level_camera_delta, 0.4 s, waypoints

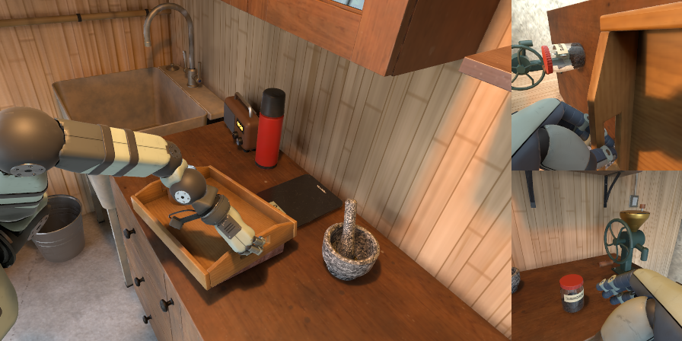R -74 443 120, 28 65 71, 95 -9 -29, 81, tips 13 -10 103, 18 89 104, 3 90 105, -11 90 102. L 38 592 509, 50 74 45, -55 -13 82, 0, tips 14 -32 104, 19 -41 104, 3 -47 104, -10 -43 102. Camera 705, 5 61 79, 100 -8 0

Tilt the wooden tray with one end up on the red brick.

R500500501500500500500 L499502501500500500501t499479490i498506497m501507497r500505498
